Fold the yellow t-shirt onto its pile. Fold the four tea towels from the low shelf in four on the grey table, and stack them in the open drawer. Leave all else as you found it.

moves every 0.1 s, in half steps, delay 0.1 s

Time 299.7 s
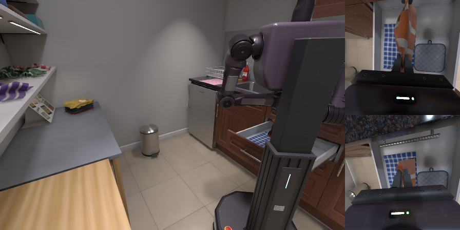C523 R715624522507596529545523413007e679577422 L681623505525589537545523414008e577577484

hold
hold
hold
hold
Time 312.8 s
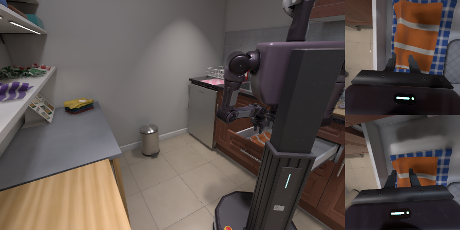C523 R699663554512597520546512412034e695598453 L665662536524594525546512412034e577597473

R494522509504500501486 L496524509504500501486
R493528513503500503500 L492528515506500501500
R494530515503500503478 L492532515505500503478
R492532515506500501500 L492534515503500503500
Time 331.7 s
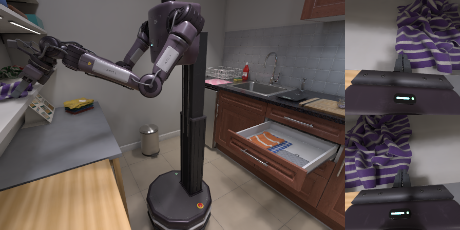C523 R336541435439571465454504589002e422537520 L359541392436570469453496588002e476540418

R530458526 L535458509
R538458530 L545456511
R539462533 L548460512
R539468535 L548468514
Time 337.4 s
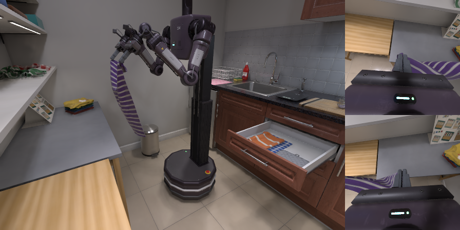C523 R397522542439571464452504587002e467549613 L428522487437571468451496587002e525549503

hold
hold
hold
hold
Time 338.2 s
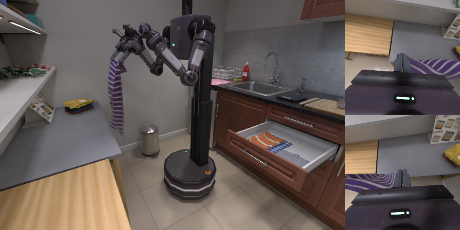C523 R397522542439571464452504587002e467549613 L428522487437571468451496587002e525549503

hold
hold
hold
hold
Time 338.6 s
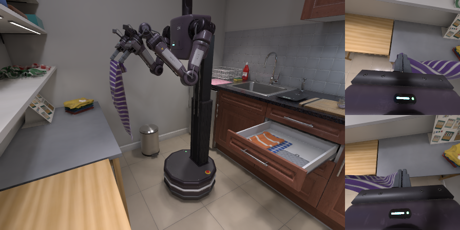C523 R397522542439571464452504587002e467549613 L428522487437571468451496587002e525549503

hold
hold
hold
hold
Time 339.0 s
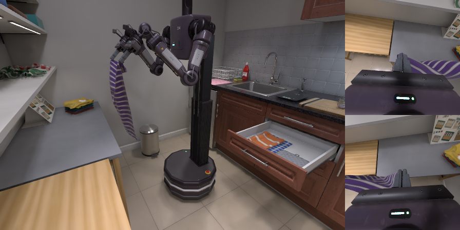C523 R397522542439571464452504587002e467549613 L428522487437571468451496587002e525549503

hold
hold
hold
hold
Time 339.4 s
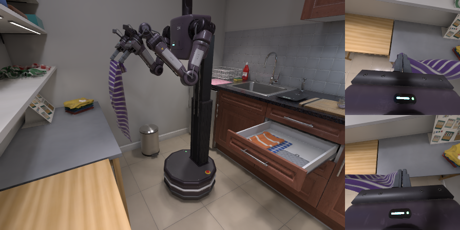C523 R397522542439571464452504587002e467549613 L428522487437571468451496587002e525549503

hold
hold
hold
hold
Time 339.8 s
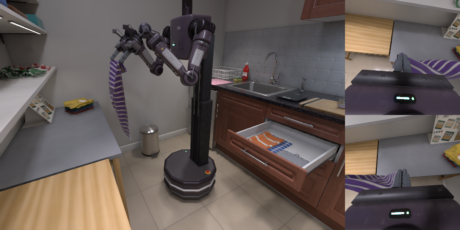C523 R397522542439571464452504587002e467549613 L428522487437571468451496587002e525549503

hold
hold
hold
hold
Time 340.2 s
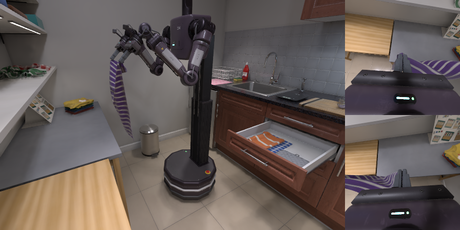C523 R397522542439571464452504587002e467549613 L428522487437571468451496587002e525549503

hold
hold
hold
hold
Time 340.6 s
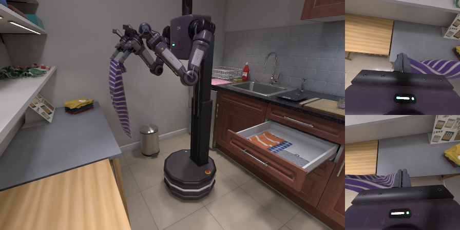C523 R397522542439571464452504587002e467549613 L428522487437571468451496587002e525549503

hold
hold
hold
hold
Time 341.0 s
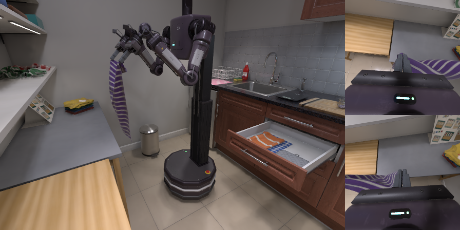C523 R397522542439571464452504587002e467549613 L428522487437571468451496587002e525549503

hold
hold
hold
hold
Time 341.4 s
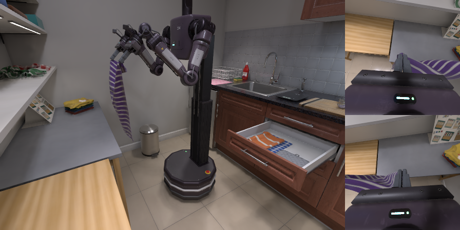C523 R397522542439571464452504587002e467549613 L428522487437571468451496587002e525549503

hold
hold
hold
hold
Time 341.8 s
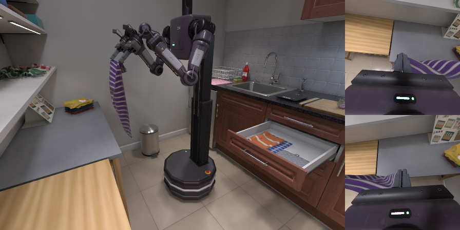C523 R397522542439571464452504587002e467549613 L428522487437571468451496587002e525549503

hold
hold
hold
hold
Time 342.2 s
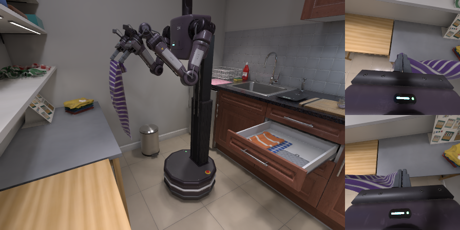C523 R397522542439571464452504587002e467549613 L428522487437571468451496587002e525549503

hold
hold
hold
hold
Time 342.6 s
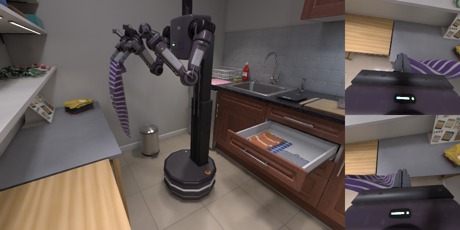C523 R397522542439571464452504587002e467549613 L428522487437571468451496587002e525549503

hold
hold
hold
hold
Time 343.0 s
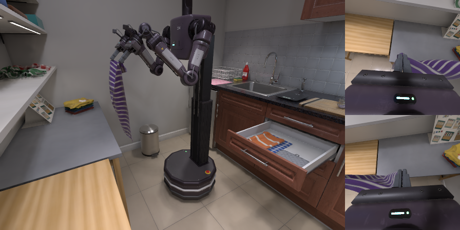C523 R397522542439571464452504587002e467549613 L428522487437571468451496587002e525549503

hold
hold
hold
hold
hold
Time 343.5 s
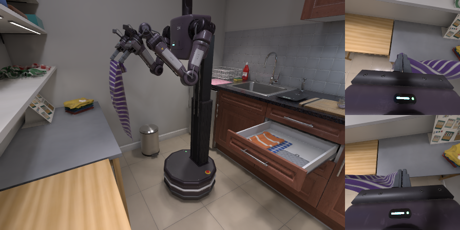C523 R397522542439571464452504587002e467549613 L428522487437571468451496587002e525549503

hold
hold
hold
hold
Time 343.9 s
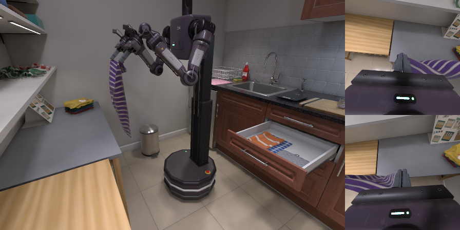C523 R397522542439571464452504587002e467549613 L428522487437571468451496587002e525549503

hold
hold
R500508506 L502508500
R498520510 L500520500
R493530513 L498530501500502500500
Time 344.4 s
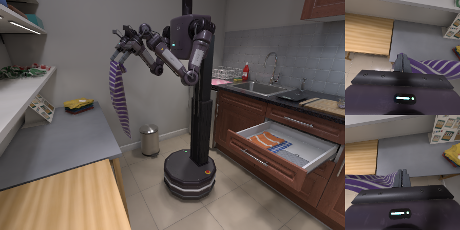C523 R397524543440571464452504587002e467549613 L428524487437571468451496587002e526549504

R489536518500502500500 L496536499
R489540520 L496540499
R491542518 L496542499500502500500
R492542516500502502500 L496542499
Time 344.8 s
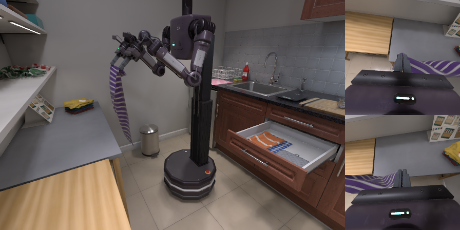C523 R394532546439571464452504588002e471551618 L426532486437571469452496588002e530551504

R490538516 L498538500500502502500
R492532515 L498530500
R495522511 L499524498
R499510506 L500512500
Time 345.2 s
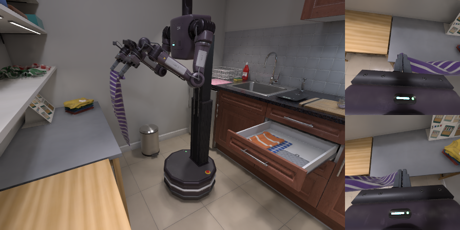C523 R392541549439570465453504588002e474553625 L425540486436570469453496588002e535552505

R501502502
hold
hold
hold
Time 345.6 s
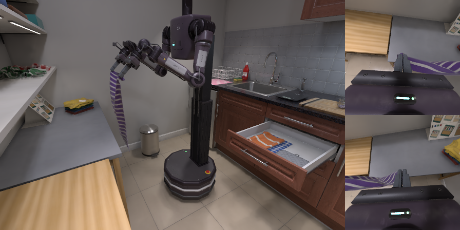C523 R392541549438570465453503588002e475553625 L425542486436570469453496588002e536552505

hold
hold
L501496502
hold
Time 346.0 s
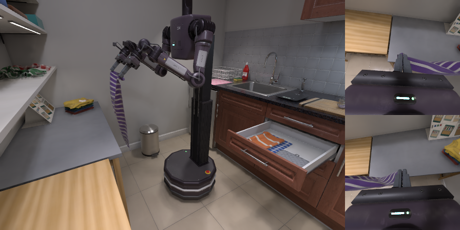C523 R392541549438570465453503588002e475553625 L425541486436570469453496588002e536552505

hold
R504498501
hold
hold
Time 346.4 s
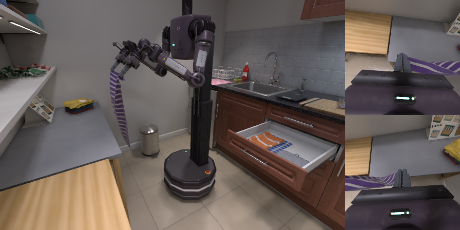C523 R392541549438570465453504588002e475553625 L425541486436570469453496588002e536552505

R502498500
hold
hold
hold
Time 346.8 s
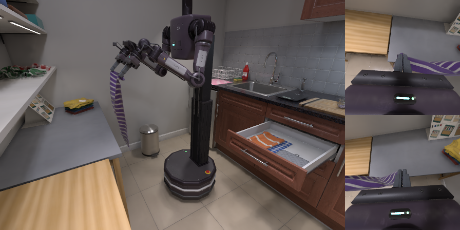C523 R392541549438570465453503588002e475553625 L425541486436570469453496588002e536552505

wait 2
B504500500
B512500500
B520500500
B527500500
